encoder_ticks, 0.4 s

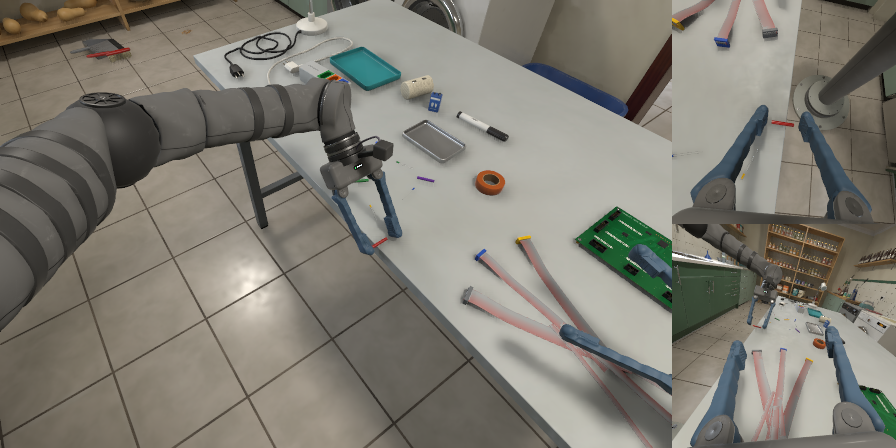R joints -26 43 12 118 -69 50 -118, 433 -257 141, 60 80 -7, 75 -53 41, 124. L joints 74 20 -95 57 -84 93 -131, 546 47 20, -41 -49 -77, -77 64 0, 50. Camera 112 14 584, 61 16 -77, 25 -97 -1
1753,2533,2189,3393,1264,2618,702,124,2887,2281,966,2693,1092,3107,560,50

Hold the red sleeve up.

1854,2791,2021,3492,1016,2474,1187,86,2901,2309,981,2729,1096,3093,616,50
